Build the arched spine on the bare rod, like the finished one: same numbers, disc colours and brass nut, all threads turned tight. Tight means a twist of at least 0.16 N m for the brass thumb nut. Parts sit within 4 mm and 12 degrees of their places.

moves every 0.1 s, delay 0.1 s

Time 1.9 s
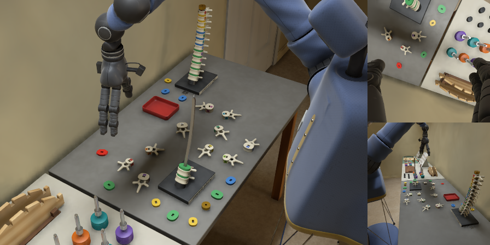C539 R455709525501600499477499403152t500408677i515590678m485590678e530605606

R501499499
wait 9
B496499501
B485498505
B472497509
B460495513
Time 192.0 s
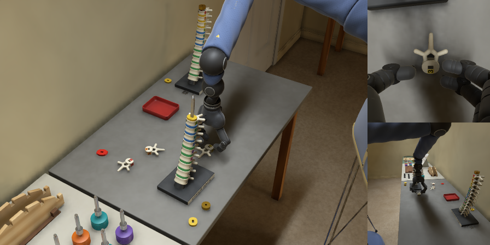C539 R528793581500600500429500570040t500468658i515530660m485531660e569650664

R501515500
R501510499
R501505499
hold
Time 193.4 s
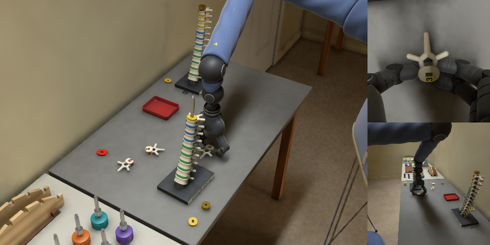C539 R528800581500600500429500571026t500473658i515522660m485521660e568655663

Rt500507497i500493497m500494498
Rt500506499
hold
hold
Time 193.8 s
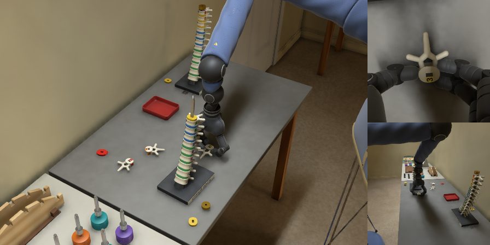C539 R528800581500600500429500571024t500474657i515522660m485520659e568655663

R500490499
R500480499500501500500
R501466499500505500500e509480505
R502454499500511500500e512474506
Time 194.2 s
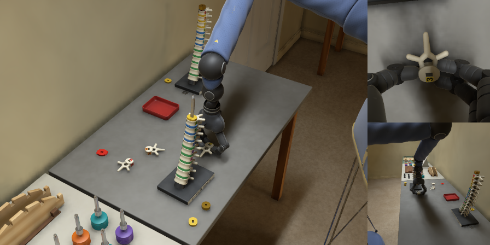C539 R528796581500600500429500571024t500474658i515522660m485520659e569653664

R501445499500521500500e515471507
R501442499500530500500
R501441499501535500500
R501441499501537500500
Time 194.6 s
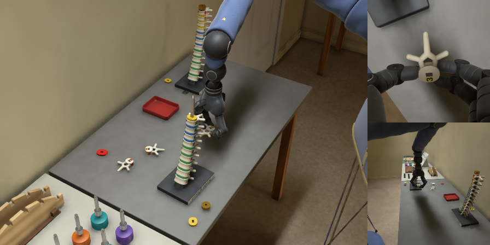C539 R528774581499600499454500589024t500474658i515522660m485520660e575640667

R501441498501538500500e514472502
R501441498500537500500e514472500
R501441498500537499500e514473500
R501441499500538499500e514474499
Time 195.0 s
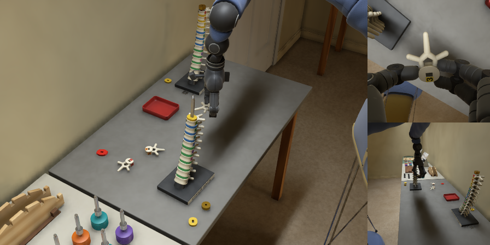C539 R528748581499600501508499600024t500474658i515522660m485520660e582628668

R500442498501538499500
R499445496501537499500
R498450491501537499500
R497455487501537499500e501476486
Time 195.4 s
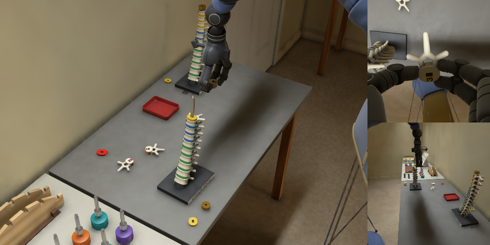C539 R528723581500600502561499579024t500474658i515522660m485520660e588616667

R495462483501536499500e505460477
R493467479500536500500e509447467
R491474473500536500500e508444460
R489481468500536500500e498462462
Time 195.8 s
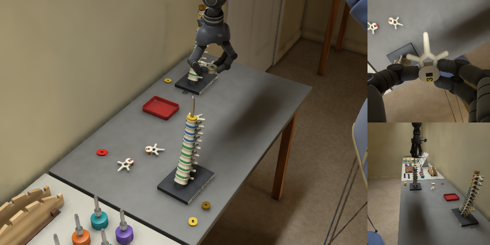C539 R525707574502600502594497534024t500474658i515522660m485520660e590599656

R486490463500534499500e484487469
R484498461499533499500e474503474
R483503459499531500500e472508476
R485505458500529501500
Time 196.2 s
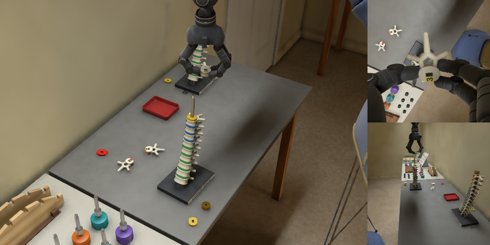C539 R519702559504600501598496482024t500474658i515522660m485520660e584589640

R487505458500528500500
R487504459499527500500
R489504469499521501500
R493502480499514501500e489506490
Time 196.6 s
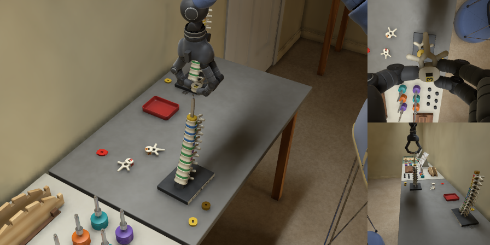C539 R511705541505600499581496442024t500474658i515522660m485520659e571593628

R497500489499508500500
R500499494500504500500
hold
hold
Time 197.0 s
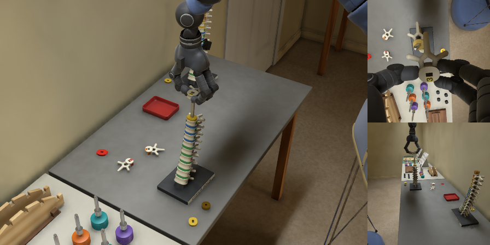C539 R509706535505600498572495430024t500474658i515522660m485520659e568594624

hold
R501500507499500501500
R502501515
R503502520
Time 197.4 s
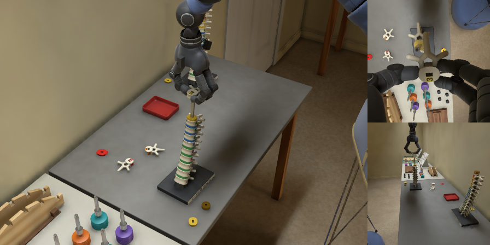C539 R509706537504600498572496430024t500474658i515522660m485520659e568594626

R503504519
R502504513
R501504507
R501505502501500500500
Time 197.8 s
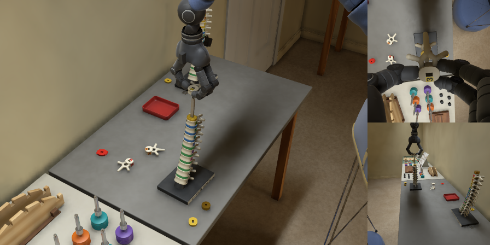C539 R510708545504600497572495430024t500474658i515522660m485520659e571597633

R501505500
R501505499
R501505499e498502500
R501507499
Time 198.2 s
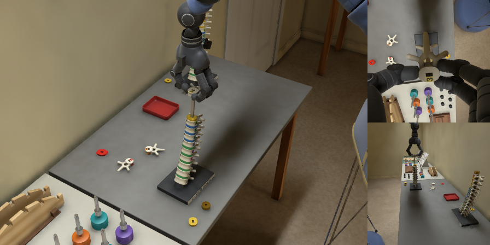C539 R510711546504600498572496430024t500474658i515522660m485520659e570598633

R502508499
R501511499499500501500
R500513499498500502500
R501520499497500502500
